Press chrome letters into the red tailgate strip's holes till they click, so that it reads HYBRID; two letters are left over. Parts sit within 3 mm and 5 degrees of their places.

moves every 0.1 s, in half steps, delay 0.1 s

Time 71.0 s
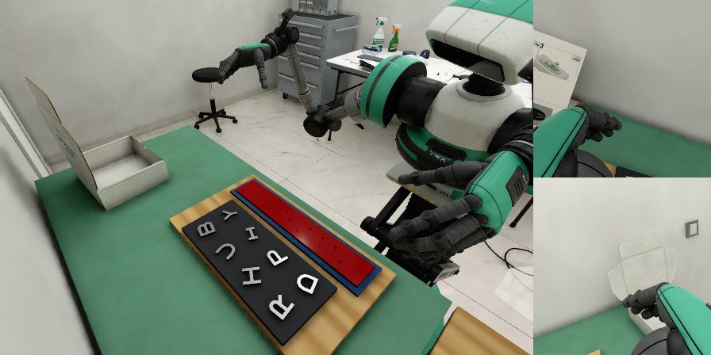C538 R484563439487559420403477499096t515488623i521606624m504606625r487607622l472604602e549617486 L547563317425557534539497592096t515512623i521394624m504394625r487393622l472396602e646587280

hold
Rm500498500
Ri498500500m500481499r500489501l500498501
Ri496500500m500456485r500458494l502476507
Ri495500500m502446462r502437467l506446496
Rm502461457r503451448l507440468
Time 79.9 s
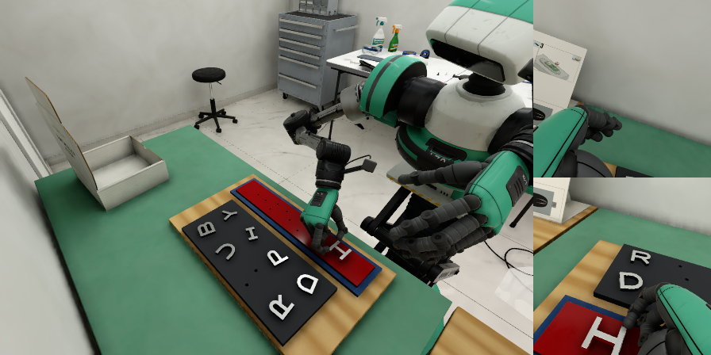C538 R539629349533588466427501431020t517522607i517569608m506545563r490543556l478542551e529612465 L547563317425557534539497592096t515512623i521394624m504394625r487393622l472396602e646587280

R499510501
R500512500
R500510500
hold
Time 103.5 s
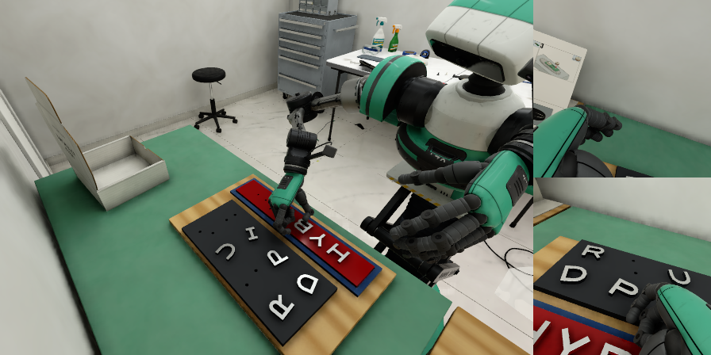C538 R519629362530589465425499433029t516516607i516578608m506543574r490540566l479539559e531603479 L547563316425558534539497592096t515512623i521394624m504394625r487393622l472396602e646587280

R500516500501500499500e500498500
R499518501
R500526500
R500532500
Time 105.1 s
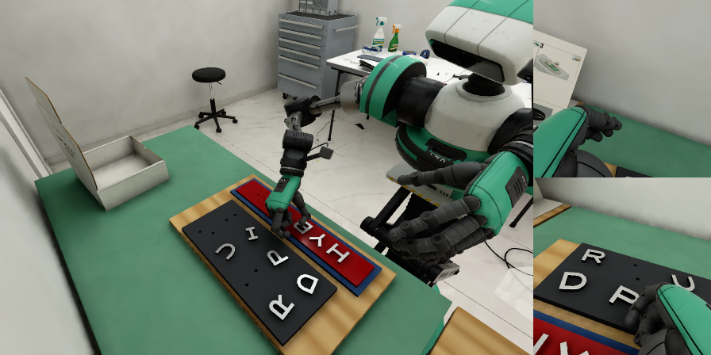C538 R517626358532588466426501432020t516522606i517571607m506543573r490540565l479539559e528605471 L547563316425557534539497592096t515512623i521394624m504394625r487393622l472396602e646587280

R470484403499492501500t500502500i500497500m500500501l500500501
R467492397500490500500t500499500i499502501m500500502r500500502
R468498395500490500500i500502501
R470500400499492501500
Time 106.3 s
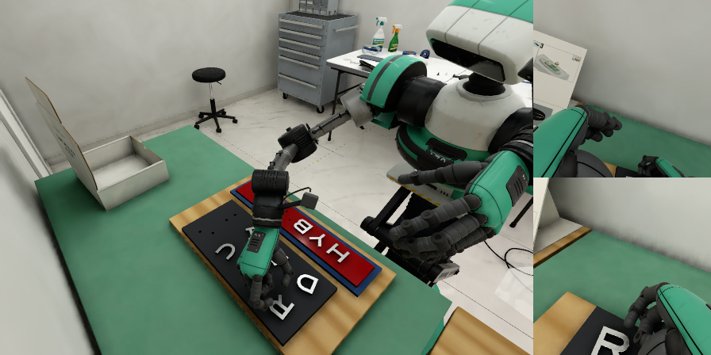C538 R506626318536589471437501423019t516523607i517571608m506543574r490540566l479539560e523608431 L547563317425557534539497592096t515512623i521394624m504394625r487393622l472396602e646586280

R500502497
R501510487
R503520477
R503526477499502501500
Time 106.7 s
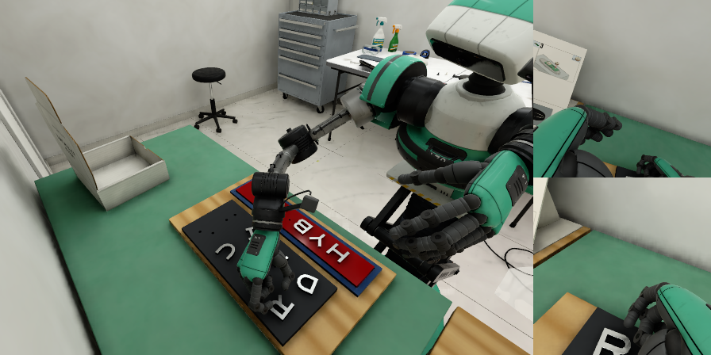C538 R506628315536589471437500423019t516523607i517571608m506543574r490540566l479539560e524609429 L547563317425557534539497592096t515512623i521394624m504394625r487393622l472396602e646587280

R503524483
R501522493
R500516500
R500510500
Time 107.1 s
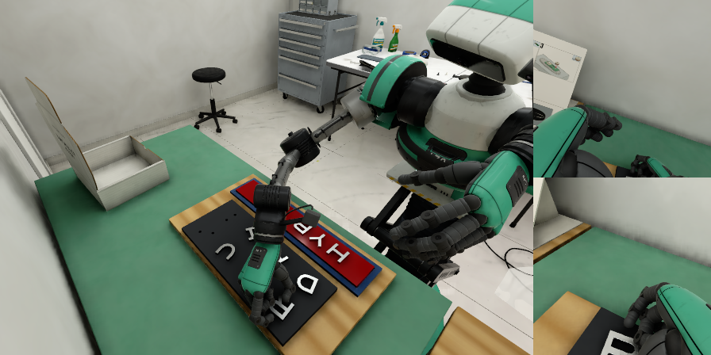C538 R507633313536589470436500423019t516523607i517571608m506543574r490540566l479539560e525610427 L547563317425557534539497592096t515512623i521394624m504394625r487393622l472396602e646587280

hold
hold
hold
Rt501505500i500495500
hold
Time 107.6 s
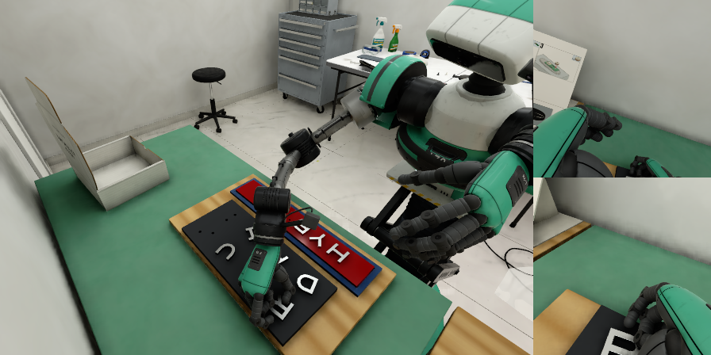C538 R507633313535589470436500423018t517524607i517570608m506543574r490540566l479539560e525610427 L547563317425557534539497592096t515512623i521394624m504394625r487393622l472396602e646587280

Ri501495500
Rt500502500i500495500
Rt500502500i500495500
Rt500497500i501495500
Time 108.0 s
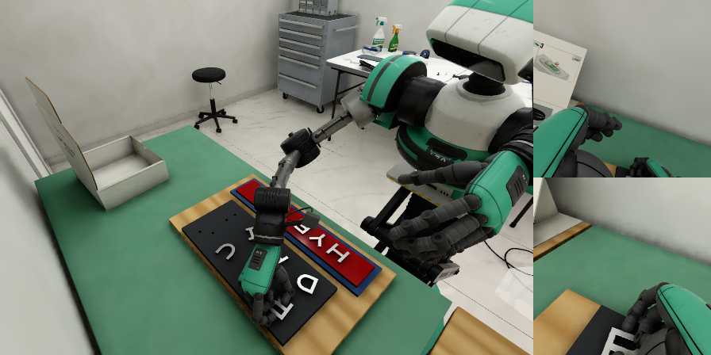C538 R507633313535589470436500423011t517527607i518564608m506543574r490540566l479539560e525610427 L547563317425557534539497592096t515512623i521394624m504394625r487393622l472396602e646587280

Rt500500499i500498499m500500499r500500499
Rt500504498i500497498m500500497r500500497l500500498
R500496500t500506498i500497498l501500497
R500488500t500507498i501495498m500500497r500500497
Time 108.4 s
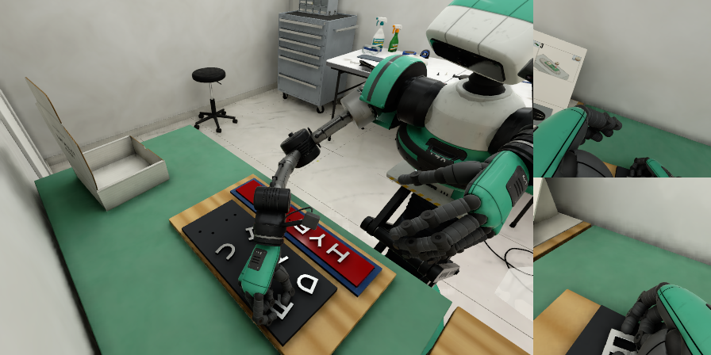C538 R507633313535589470436500423010t517528606i518563608m506543572r490540564l479539558e525610427 L547563316425557534539497592096t515512623i521394624m504394625r487393622l472396602e646587280

R501478501t500504499m500500497r500500497l501501497e492488500
R501472501t500504498m500500497r500500497
R501472510m500500497r500500497l500500498
R503476525500502500500m500500497r500500497l500500498
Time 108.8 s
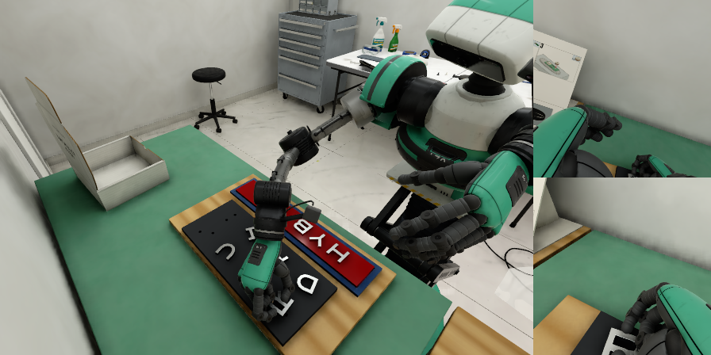C538 R507628314535589470436499423010t518529607i518563608m506543568r490540560l479540555e524608428 L547563316425557534539497592096t515512623i521394624m504394625r487393622l472396602e646587280

R506482551501504499500
R507486575501506499500m500500497r500501498l500501498
R509490590500506500500m500501498
R512492596500506500500t500505498i501493497m500501498
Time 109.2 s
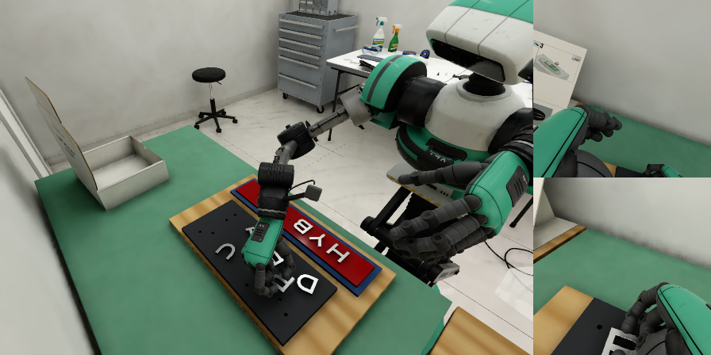C538 R508625328534589468433499426010t518529607i518563608m506544565r491541558l479540552e523609441 L547563316425557534539497592096t515512623i521394624m504394625r487393622l472396602e646587280

R513496598501506499500t500506497i501492496r499501499l500501499
R512498596501506499500t500507497i501491496m500501499
R512500596501506499500t501508496i502490495m500501499
R512500599501506499500i502489495r500501499e519468603
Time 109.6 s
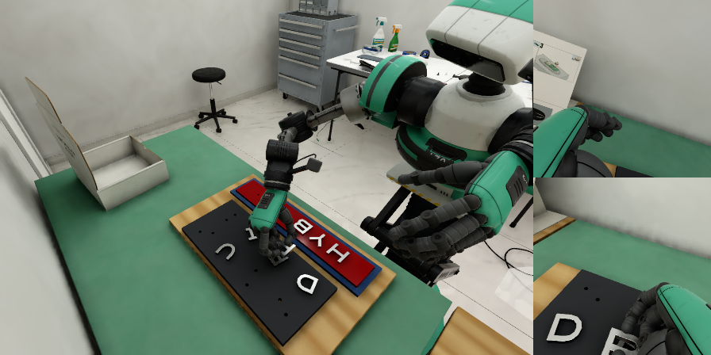C538 R510624348532589467429500430010t518529607i518563608m506545563r490542557l478541551e525608462 L547563316425557534539497592096t515512623i521394624m504394625r487393622l472396602e646587280

R510502598501506499500t500509496e523454607
R510506598501506499500r500501499
R510510589500506500500i502489494r500501499
R510514575500504500500
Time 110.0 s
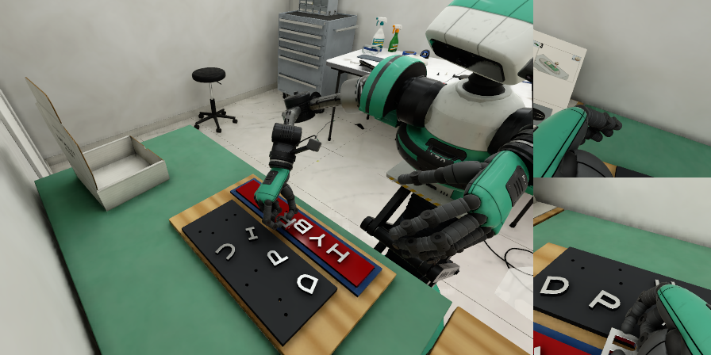C538 R512625368531589465425500433010t518529607i518563609m506545563r490543556l478541551e531596484 L547563317425557534539497592096t515512623i521394624m504394625r487393622l472396602e646587280

R507516552501502499500t500507496i502490495
R503516531t500504498i501493497
R501514516t500503498i501494497
hold
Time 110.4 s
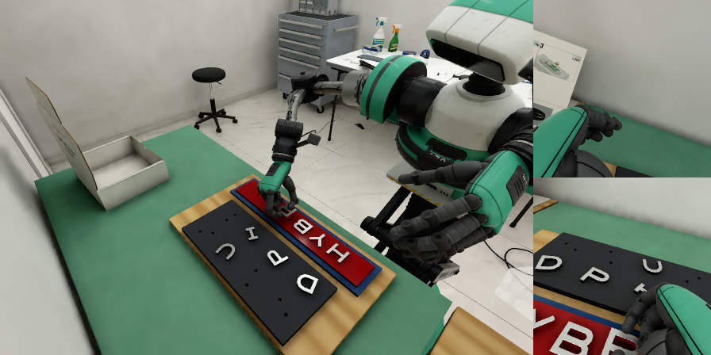C538 R513629375531589465425500434011t518529607i518563609m506545563r490543556l478541551e535586492 L547563316425557534539497592096t515512623i521394624m504394625r487393622l472396602e646587280

hold
Rr500500501
hold
R500502500500500503500
R501506499500498506500
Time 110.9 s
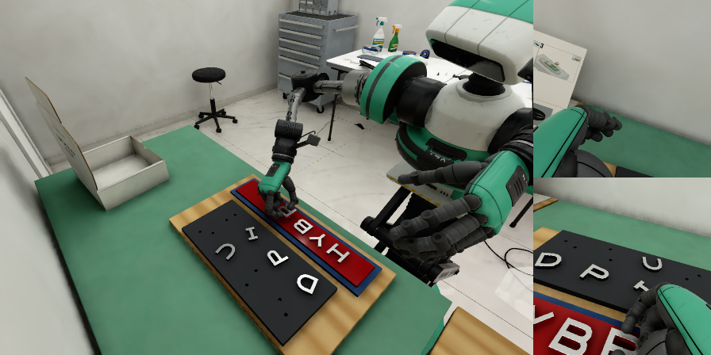C538 R512629376530589465425500434011t518529607i518563609m506545563r490543557l478541551e535586492 L547563317425557534539497592096t515512623i521394624m504394625r487393622l472396602e646587280

R501510499501498507500
R501510499
R500510500
R500512500
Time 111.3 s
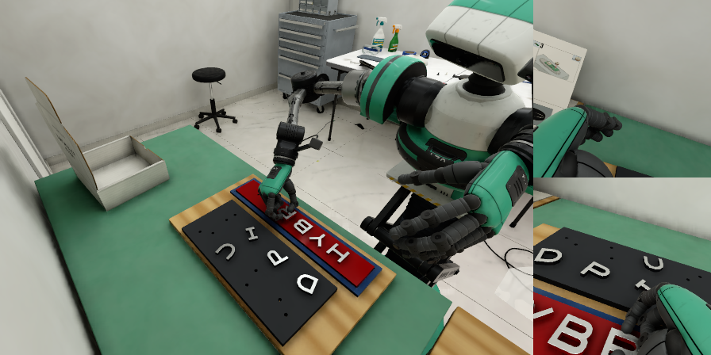C538 R513631375528590466425498433011t518529607i518563609m506545563r490543557l478541551e535587492 L547563317425557534539497592096t515512623i521394624m504394625r487393622l472396602e646587280

R500508500
R500504500
hold
hold
Rt500502499i501497499
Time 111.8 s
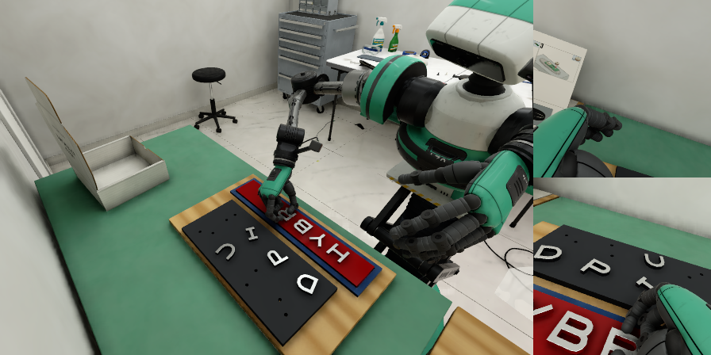C538 R513632375528590466425498433011t518528607i518563609m506545563r490543557l478541551e535588492 L547563317425557534539497592096t515512623i521394624m504394625r487393622l472396602e646587280

Rt500500501i500499500
Rt500499500i500501500
Rt500498500i500502500
Rt499497500i499503500
Rt499496500i499503500
Rt499492501i499509499m500499504r500499502l500499501
Rt498490501i499512499m500500506r500500504l500498505
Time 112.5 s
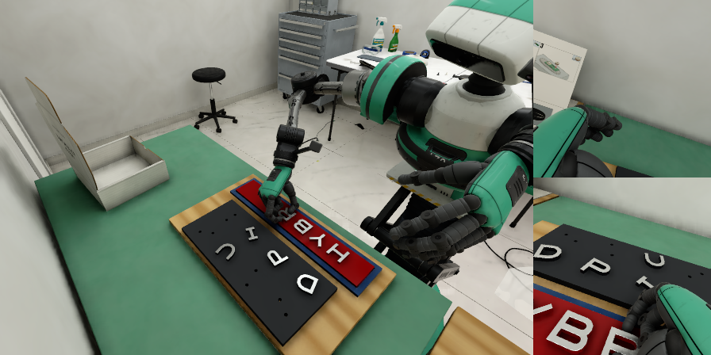C538 R513633375528590466425498433017t518524607i517567609m506545563r490543557l478541551e535588492 L547563317425557534539497592096t515512623i521394624m504394625r487393622l472396602e646587280

Rt498493499i499509499m500500506r500500504
Rt499497499m500500506r500499503
Rm500499505r500500503l500500502
Rr500500502
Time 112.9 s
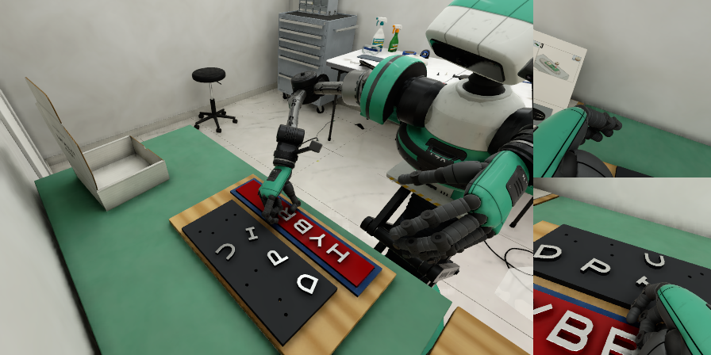C538 R513633375528590466425498433030t516516607i516578607m506544571r490542562l478539556e535588492 L547563317425557534539497592096t515512623i521394624m504394625r487393622l472396602e646587280

R500492500m500499502r500500502l501500502
R501480501
R496478496r500499501l500500502
R484486487501500499500r500499501l500500501
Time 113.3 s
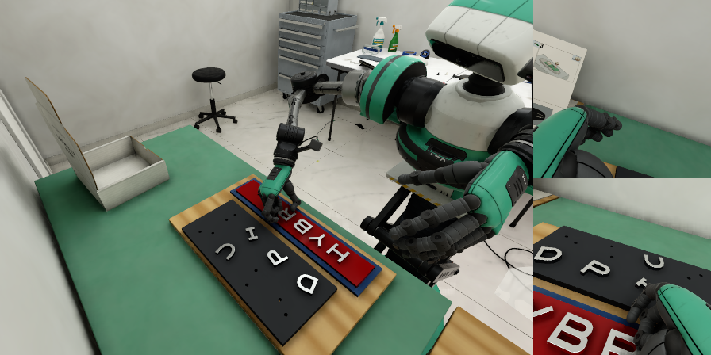C538 R512630375528590466425498433030t516516607i516578607m506543574r490542564l479539558e535587492 L547563317425557534539497592096t515512623i521394624m504394625r487393622l472396602e646587280

R482496485r500499501l500500501
R486502489503502497500r500499501
R491508494r500499501
R497514497
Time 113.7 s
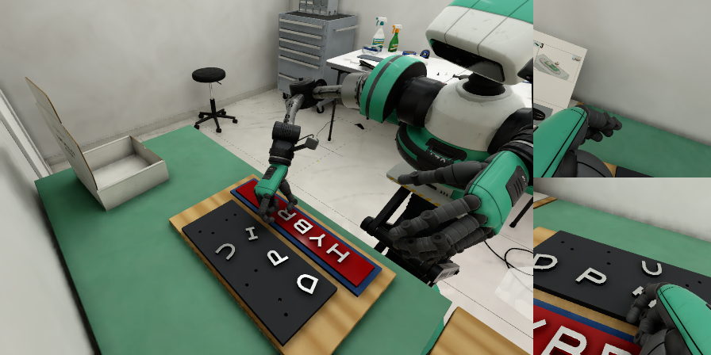C538 R509630373529590467425500434030t516516607i516578607m506543574r490540565l478539559e533593488 L547563316425558534539497592096t515512623i521394624m504394625r487393622l472396602e646587280

R500520500
R501522501
R503528500t499500500
R501532499
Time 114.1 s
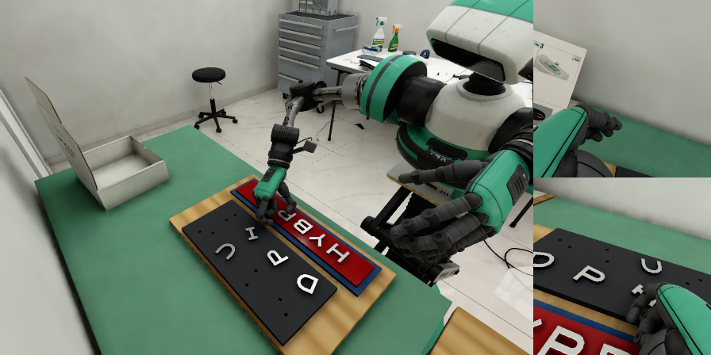C538 R509631373529590467425500434029t518517606i516578607m506543574r490540566l478539560e533593488 L548563317425557534539497592096t515512623i521394624m504394625r487393622l472396602e646587280

R500534497t497499500
Rt496498501
Rt495498501
Rt494498501
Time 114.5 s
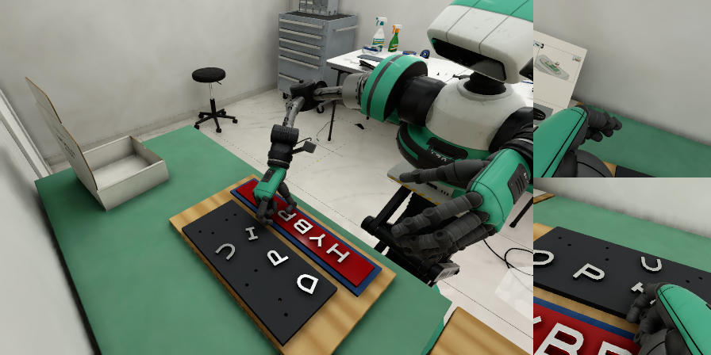C538 R509632373529590467425500434028t519517606i516578607m506543574r490540566l478539560e533593488 L548563317425557534539497592096t515512623i521394624m504394625r487393622l472396602e646587280

Rt493498501
R501520496
R501496496t492498501
R500478494499496501500t492497501
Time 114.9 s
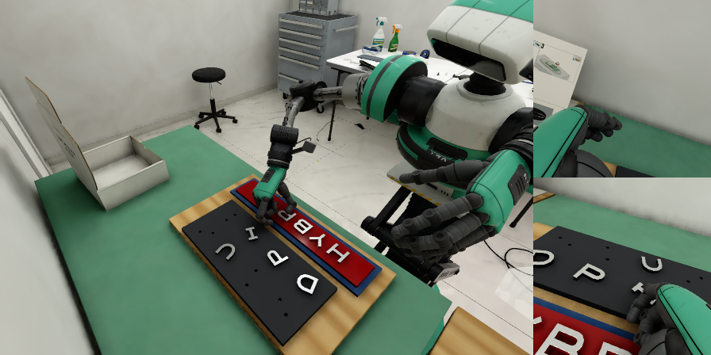C538 R509631373530590468425501434029t516517607i516578607m506543574r490540566l478539560e533594488 L548563317425557534539497592096t515512623i521394624m504394625r487393622l472396602e646587280

R494468494497490503500
R487468496497482503500t502500500
R479474493499474501500t504501499
R473480490500468500500t504501499
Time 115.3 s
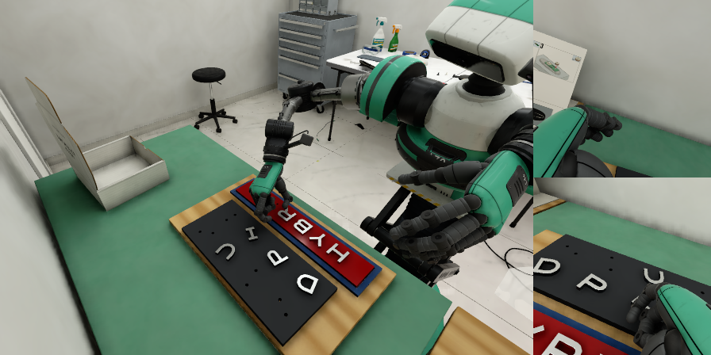C538 R507625372532590471434500425030t514515607i516578607m506543574r490540566l478539560e531594485 L548563317425557534539497592096t515512623i521394624m504394625r487393622l472396602e646587280

R472486486500464500500
R472490486500462500500
R473494487500460500500
R474494489500460500500
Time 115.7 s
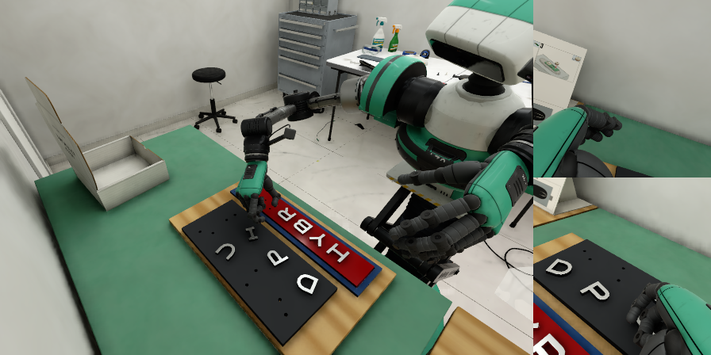C538 R501623369540590481457500410029t516516607i516578607m506543574r490540566l478539560e527600475 L547563317425558534539497592096t515512623i521394624m504394625r487393622l472396602e646587280

R473496487499462501500
R473498487500462503500
R473500487501462501500
R473500487500462500500
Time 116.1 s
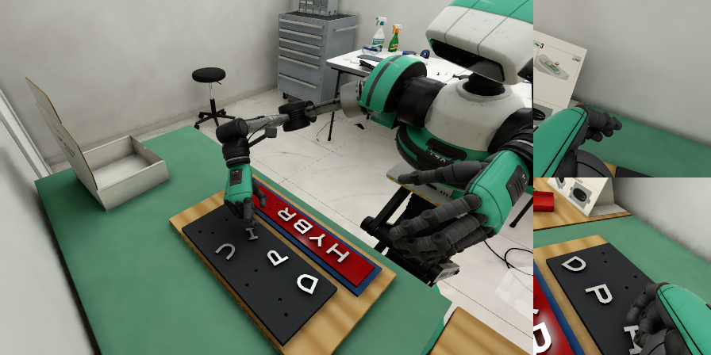C538 R496623367543590493484500401029t516516607i516578607m506543574r490540566l478539560e522602461 L547563317425558534539497592096t515512623i521394624m504394625r487393622l472396602e646587280

R473502487500462500500
R473502487500462503500
R473504487500462503500
R476506487500466500500
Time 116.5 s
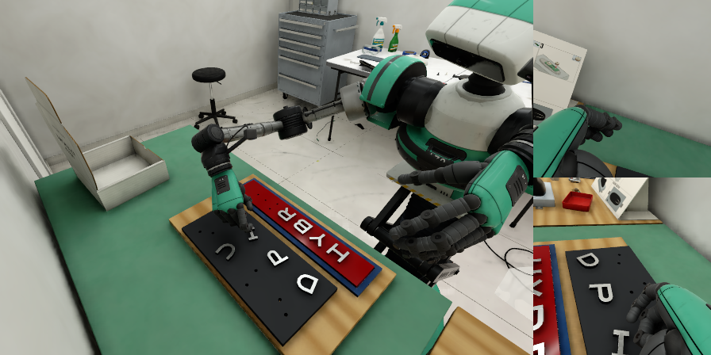C538 R490623365543590505512500401029t516516607i516578607m506543574r490540566l478539560e518600446 L547563317425558534539497592096t515512623i521394624m504394625r487393622l472396602e646587280

R480508489500472500500
R484508493501478501500
R492508497500484503500
R496506499
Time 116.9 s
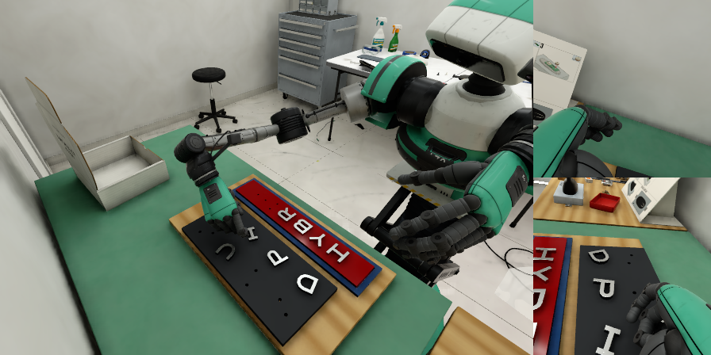C538 R487625363542590512529500404029t516516607i516578607m506543574r490540566l478539560e517596435 L547563316425557534539497592096t515512623i521394624m504394625r487393622l472396602e646587280

R497504500500498500500
hold
hold
hold
R508506497
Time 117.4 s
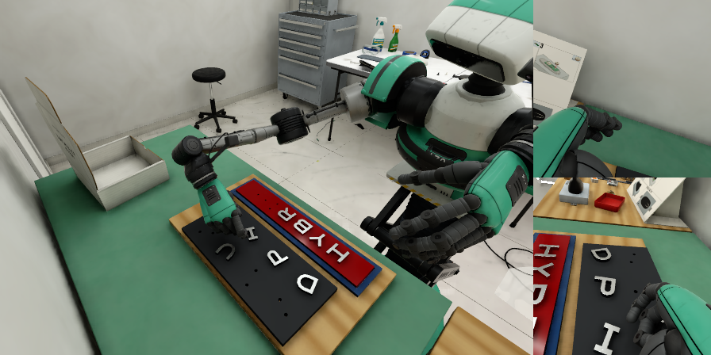C538 R486625363541590513530500404029t516516607i516578607m506543574r490540566l478539560e517595434 L547563317425557534539497592096t515512623i521394624m504394625r487393622l472396602e646587280

R516512493501498501500
R520520491
R521524490
R517524494
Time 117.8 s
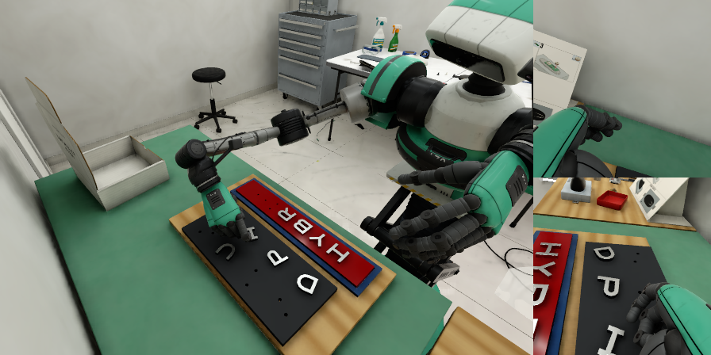C538 R489629362541590514531501405029t516516607i516578607m506543574r490540566l478539560e518598436 L547563316425557534539497592096t515512623i521394624m504394625r487393622l472396602e646587280

R508518497
R501514499
R501514499
R500510500500498500500
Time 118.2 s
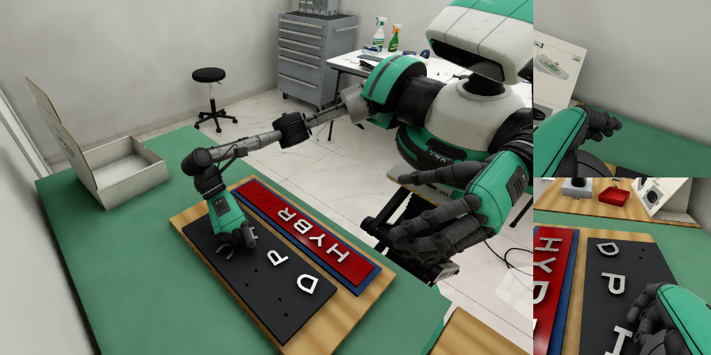C538 R491633361541590513530500405029t516516607i516578607m506543574r490540566l478539560e518600436 L547563317425557534539497592096t515512623i521394624m504394625r487393622l472396602e646587280

hold
hold
R501498501
hold
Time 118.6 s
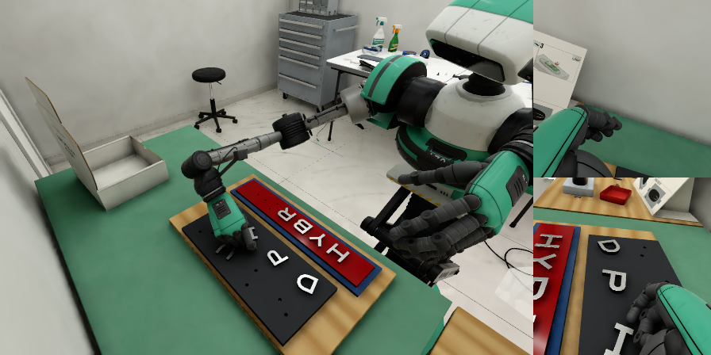C538 R491633361541590514531501405029t516516607i516578607m506543574r490540566l478539560e519600435 L547563317425557534539497592096t515512623i521394624m504394625r487393622l472396602e646587280

hold
Rt500502500i500497500
Rt501505499i501495500
hold
Rt501504500i501495500
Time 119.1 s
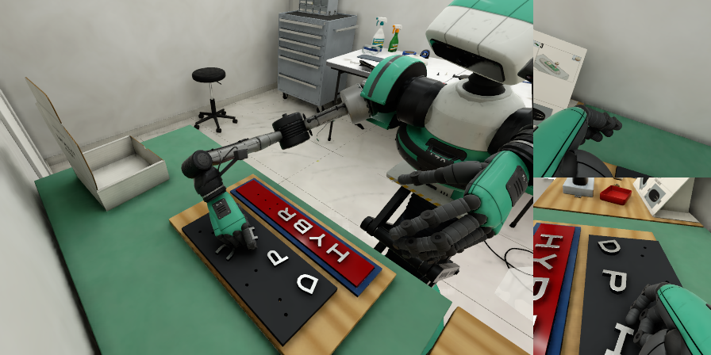C538 R491633361541590514531501405023t516520606i517574607m506543574r490540566l478539560e519600436 L547563317425557534539497592096t515512623i521394624m504394625r487393622l472396602e646587280

Ri500495500
Rt500502500i500495500
Rt500500499i500499499
R500500500t500504499i501496498m500500497r500501498l500500498
